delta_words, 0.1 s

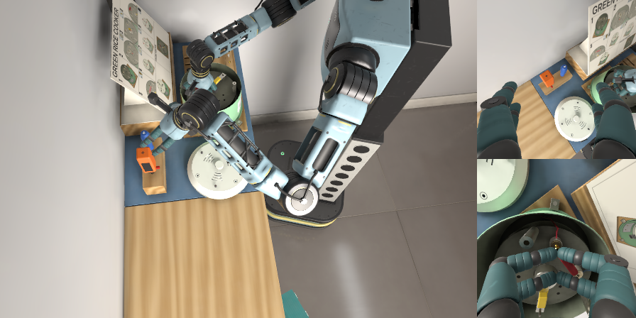R -118 1054 759, -8 100 4, -90 -9 43, 0, tips 19 -6 109, 19 9 110, -19 6 109, -19 -6 109. L -181 804 469, -51 82 27, 46 0 89, 112, tips 19 66 131, 19 -66 131, -19 -66 131, -19 66 131. Base. Camera 1971, 2 90 43, 100 -2 0

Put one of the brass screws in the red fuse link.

R left 1 down 2 open 1t500502498i500494496m500497498r500503498 L right 0 tipaway 0i500500500m500500500r500500500 B500500500
